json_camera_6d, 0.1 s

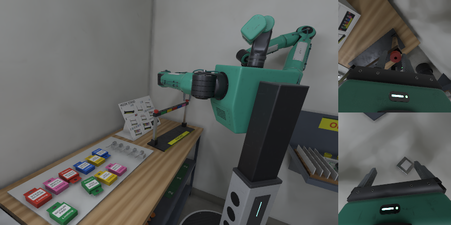R 607 -263 1140, 64 46 62, -73 62 29, 110. L 162 -116 1449, -8 95 31, 98 1 20, 41. Base. Camera 608, 9 -95 -31
{"right": {"position": [0.607, -0.263, 1.140], "rotation": [0.245, 0.639, -0.729, -0.732, 0.615, 0.293], "gripper": 0.110}, "left": {"position": [0.162, -0.116, 1.449], "rotation": [-0.184, -0.323, 0.928, 0.980, 0.013, 0.199], "gripper": 0.041}, "base": [0.000, 0.000, 0.000]}

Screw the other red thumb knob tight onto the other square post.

{"right": {"position": [0.607, -0.263, 1.140], "rotation": [0.246, 0.640, -0.728, -0.731, 0.615, 0.294], "gripper": 0.110}, "left": {"position": [0.163, -0.116, 1.451], "rotation": [-0.290, -0.322, 0.901, 0.954, -0.022, 0.300], "gripper": 0.041}, "base": [0.000, 0.000, 0.000]}
